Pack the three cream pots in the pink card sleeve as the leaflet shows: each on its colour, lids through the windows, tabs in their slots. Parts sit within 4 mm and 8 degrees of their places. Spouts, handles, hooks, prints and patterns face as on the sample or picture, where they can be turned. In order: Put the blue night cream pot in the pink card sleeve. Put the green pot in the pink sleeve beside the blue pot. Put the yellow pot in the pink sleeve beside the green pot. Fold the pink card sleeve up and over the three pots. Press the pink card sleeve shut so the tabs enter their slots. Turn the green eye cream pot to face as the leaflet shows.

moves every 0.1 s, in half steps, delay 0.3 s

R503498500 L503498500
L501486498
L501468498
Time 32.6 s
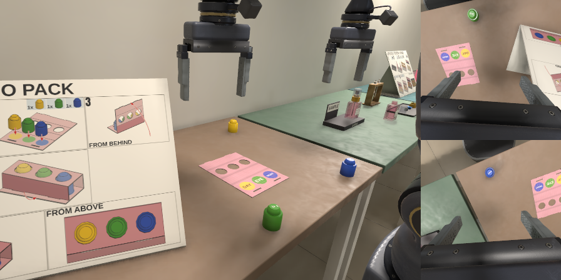C522 R590529436500600500410500456110e660471400 L504531382500600500410500456110e554470321

L504454498
L504450498
L503462500
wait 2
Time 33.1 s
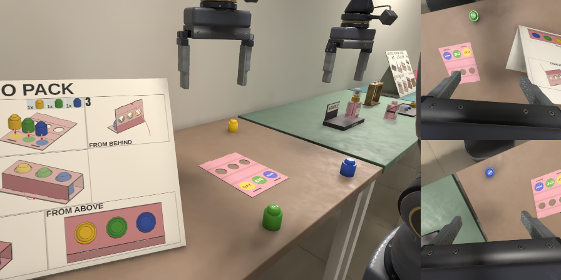C522 R590529436500600500410500456110e660471400 L504525382500600500410500456110e554470321

hold
hold
hold
L504496498
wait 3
B500501501
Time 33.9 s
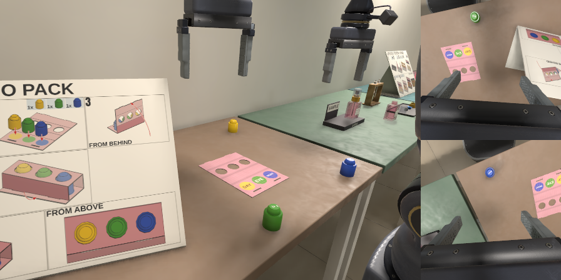C522 R590529436500600500410500456110e660471400 L504521382500600500410500456110e554470322

B503504510
L503498497 B508509526
B513515543
B516521556
B518525566
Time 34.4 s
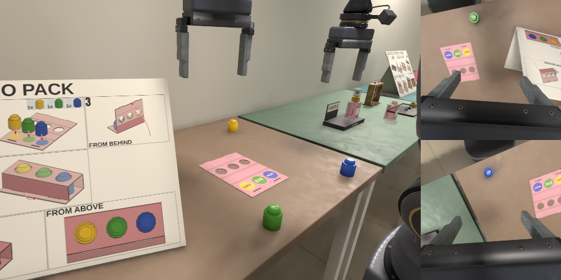C522 R588529435500600500411500454110e659471400 L503521380500600500411500454110e553470321

B519527571
B519526570
B518524563
B515520553
B511515540
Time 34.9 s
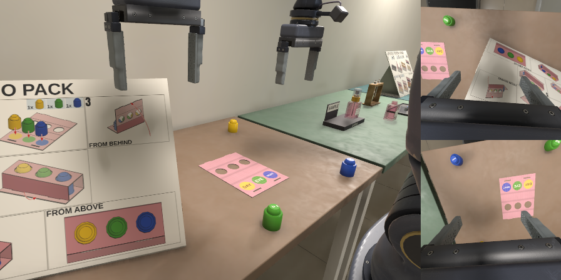C522 R551529424500600500423500436110e631471405 L481521351500600500424500436110e545470306

B506508522
R507498501
hold
hold
hold
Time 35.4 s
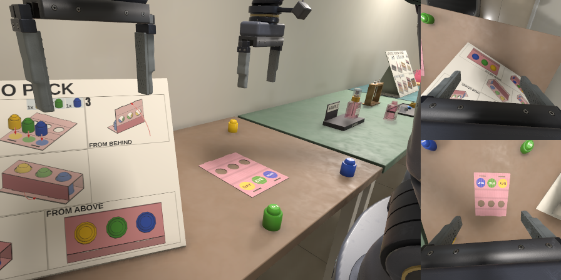C522 R530529412500600500434500425110e608471405 L471521329500600500434500425110e540470292

hold
hold
hold
R524512503500492500460
R550528504500482500460
R580546506500472500460
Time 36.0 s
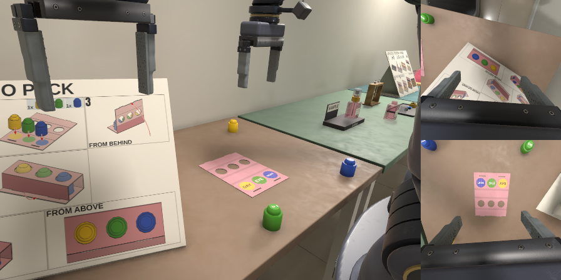C522 R530529412500600500434500425110e608471405 L471521330500600500434500425110e539470292

R600560507500462500500
R611568509500458500460
R613568508500458500473
R613568508500458500500
R615570508500456500500
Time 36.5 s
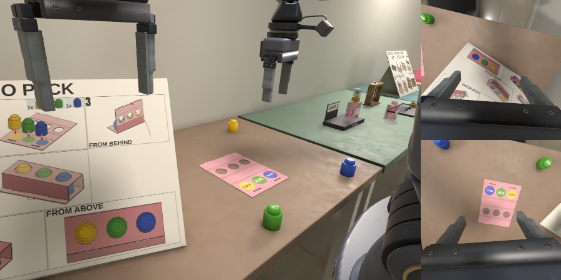C522 R544539413500600500449500414087e622468407 L471521330500600500434500425110e539470292

R614568509500456500500
R613568508498458499500
R613570508500458497500
R608566507501458498500
R588552505500466500500
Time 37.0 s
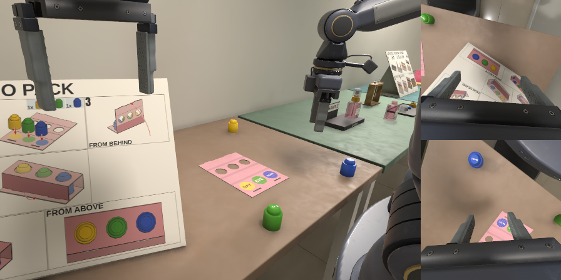C522 R573557416499600500485500401060e645468407 L471521330500600500434500425110e539470292

R565538504500476500500
R531518501500488500500
R513506501
hold
R500498500501500498500
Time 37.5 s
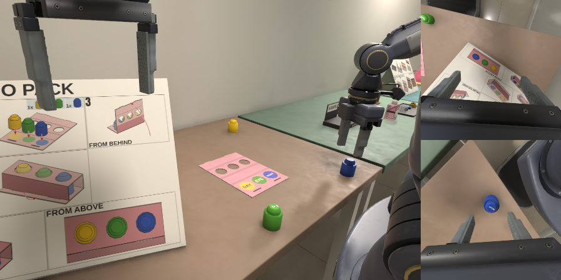C522 R597572418499600500517500402060e661471402 L471521330500600500434500425110e539470292

hold
hold
R501500498
hold
R501510498
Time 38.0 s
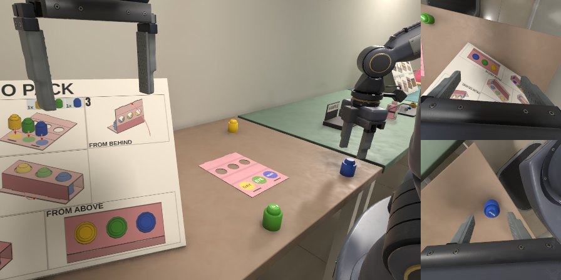C522 R598573418500600500520500402060e662471402 L471521330500600500434500425110e539470292

R503528497
R504542498
R503548500
R501544498500500500469
R501532498
R501516498
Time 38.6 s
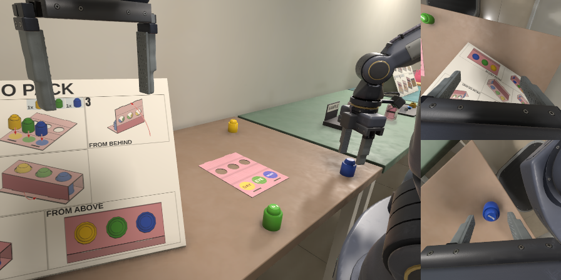C522 R598578418500600500519500402060e657470403 L471521330500600500434500425110e539470292

hold
hold
hold
hold
hold
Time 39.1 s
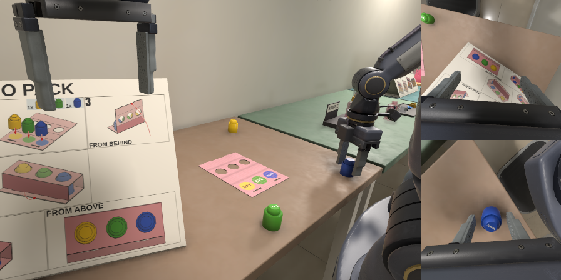C522 R598585418500600500519500402049e650469406 L471521330500600500434500425110e539470292

R501500498500500500494
hold
hold
hold
R503500500
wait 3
R503488500 L518512507500492500460
R501474498 L538528517500482500460
R489456498499504502500 L564546527500468500460
R471444496499508502500 L580560536500458500500
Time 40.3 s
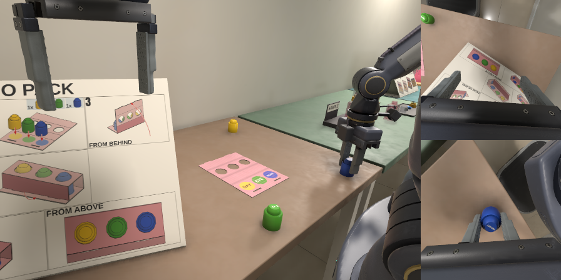C522 R599585418500600500519500402035e650469406 L471521330500600500434500425110e539470292

R441442494500510500500 L588568542500454500463
R414446492500512500500 L591572545500452500500
R396460489500516500500 L592572543502452501500
R391476488500516500500 L591570542503452500500
R386490488500518500500 L592570543501452498500
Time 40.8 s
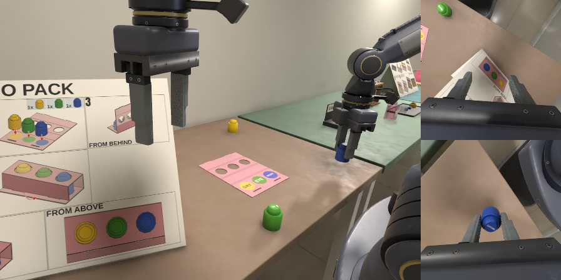C522 R590573417500600500514500401035e655469404 L489536339500600499462499408062e546469287

R386500488500518503500 L591570542501452498500
R390508489500518503500 L591570542500452500500
R396512489500518503500e395512499 L592572543500450500500
R416516490500514500500e415514495 L591570545501452498500
R444514494502508501500 L585566540501454498500
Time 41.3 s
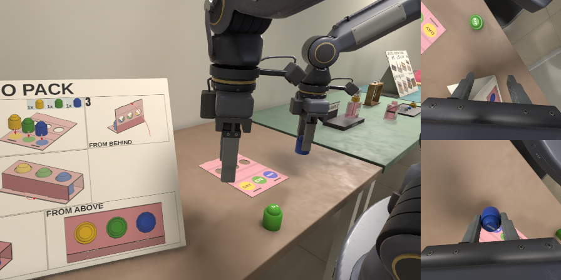C522 R561569414500600500498500400035e630468410 L512555350500600500503500400060e548469285

R473506498500504503500 L572552531501464498500
L554538523503472500500
L526518512
L510504504500494500500
R503500500 L500498500
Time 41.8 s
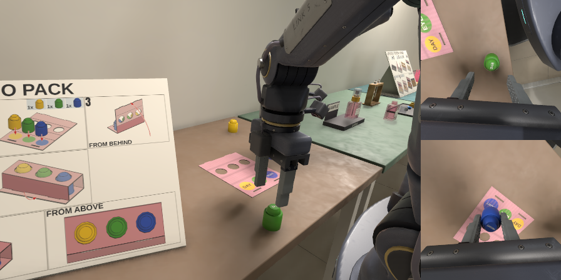C522 R544572412500600500489500401035e611471409 L533571360500600500540500408060e541469295

L500498500
hold
hold
R503510500 L501510498500490500500
R504522498 L500520497500478500500
R503528500 L500524497500464500500
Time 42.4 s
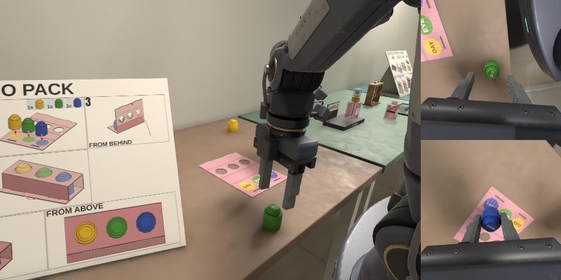C522 R545572412500600500489500401035e611471409 L535573362500600500545500410060e540469298

R501528498 L500522497500454500500
R503528500 L500522497500452500500
R503530500 L501522498502456501500
R501526498 L501522498500464500500
R501518498 L501524498500474500500
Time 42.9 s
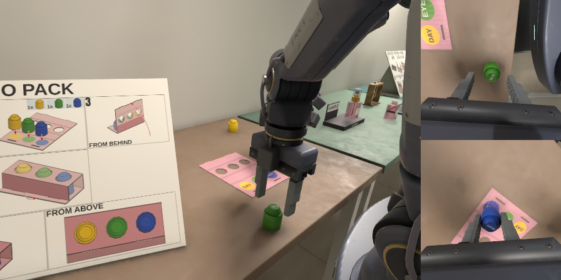C522 R545577412500600500489500401035e608472410 L535577361500600500564500423060e538469301

R501512498 L501522498500486500500
R503510500501502498513 L503518500500496500469
R503506500 L503510500
R500502500500500500500
hold
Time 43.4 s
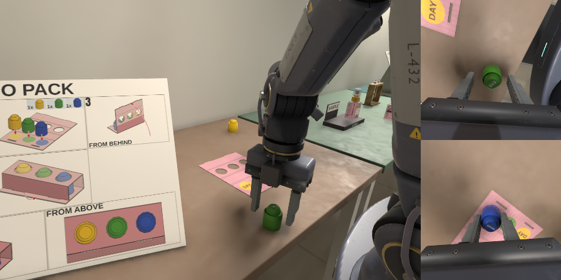C522 R545583412500600500489500401035e605474411 L535584361500600500583500445060e536470305

R501498498
hold
hold
hold
L501498498502500501495
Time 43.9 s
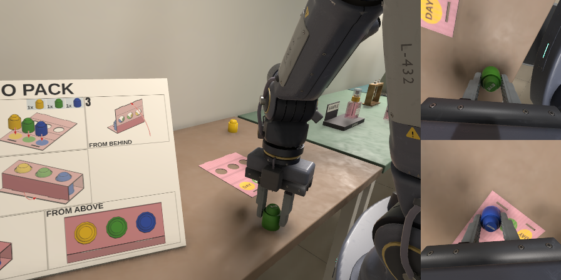C522 R545584412500600500489500401035e604474411 L535585361500600500583500445035e536470307

hold
L501500498500500500500
hold
hold
hold
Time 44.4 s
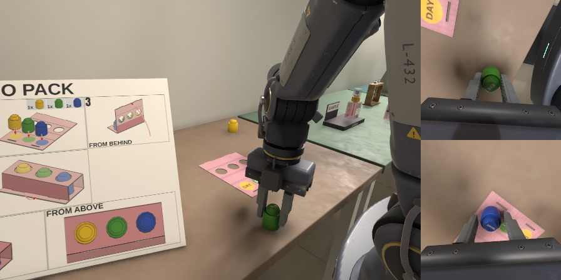C522 R545584412500600500489500401048e604474411 L535585361500600500583500444034e536470306

hold
hold
hold
L500500500
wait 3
R501488498
R501474498 L501498498
R501460498 L501488498
R502452501500500500512 L502474501500502500500
